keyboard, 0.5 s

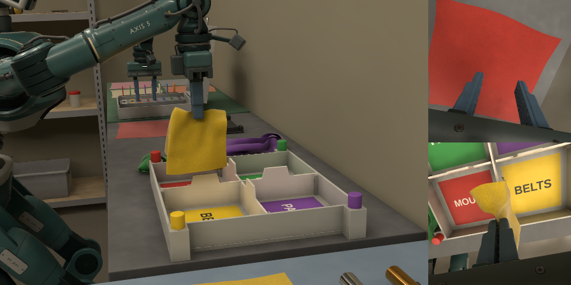R -39 195 988, 1 100 2, 21 2 -98, 3. L -240 281 1714, -1 100 0, -98 -1 -20, 44. Base. Camera 401, -1 25 97, 100 4 0

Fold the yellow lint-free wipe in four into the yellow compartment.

R> d11 f1 s30 x3
